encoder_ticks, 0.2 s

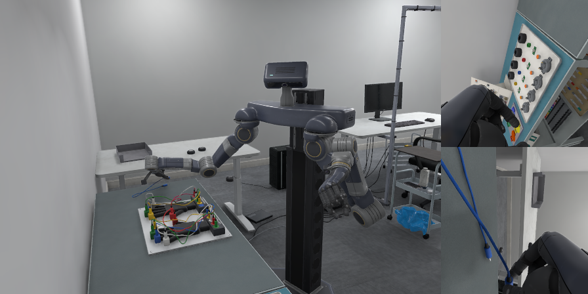R joints 58 51 -42 58 -29 -111 31, 321 -635 837, -75 -5 -66, 4 -100 2, 0, tips 14 35 125, 16 57 126, 7 44 65, -10 41 58, -22 41 52. L joints 96 44 -38 136 51 -104 -41, 320 447 996, 20 61 -77, -95 31 0, 11, tips 15 -28 124, 15 -66 126, 6 -43 74, -10 -40 66, -22 -39 60. Torso joints 500. Base. Camera 1158 919 1451, -61 -76 -25, -77 63 -4
2710,2627,1569,2707,1722,788,2398,0,14,35,125,16,57,126,7,44,65,-10,41,58,-22,41,52,3138,2546,1610,3597,2630,865,1584,11,15,-28,124,15,-66,126,6,-43,74,-10,-40,66,-22,-39,60,500,0,0,2048

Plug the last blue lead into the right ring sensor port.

2735,2607,1571,2858,1740,780,2330,0,16,50,120,18,42,121,7,45,63,-10,42,56,-21,41,51,3138,2545,1609,3597,2629,865,1583,11,15,-29,124,15,-66,126,6,-43,74,-10,-40,66,-21,-39,59,500,0,0,2048
